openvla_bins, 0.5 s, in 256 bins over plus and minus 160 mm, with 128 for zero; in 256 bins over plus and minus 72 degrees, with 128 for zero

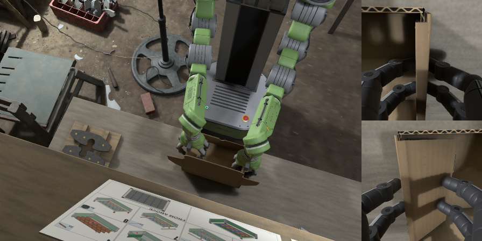R 48 123 1402, 3 49 87, 95 26 -18, 52, tips 18 -33 146, 18 35 147, -18 29 147, -18 -29 147. L 256 197 1398, -1 48 88, 95 29 -14, 4, tips 18 9 144, 18 -11 143, -18 -10 144, -18 9 144. Base. Camera 1400, -2 -38 -92

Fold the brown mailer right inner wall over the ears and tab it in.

125 132 138 132 115 133 68 127 134 127 128 119 127 128 119 126 128 137 126 128 128 128 128 128 128 0 128 128 128 128 128 128 128 128 128 128 128 128 128 128 128
